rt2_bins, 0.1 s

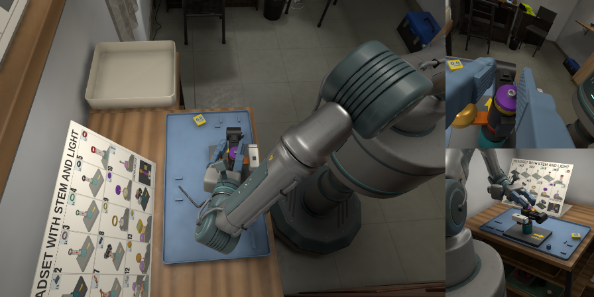R 478 217 172, -1 -97 -26, -100 0 5, 30. Camera 464 571 801, 8 -48 -88, -98 -22 3

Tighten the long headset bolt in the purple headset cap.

0 129 126 128 125 126 142 170
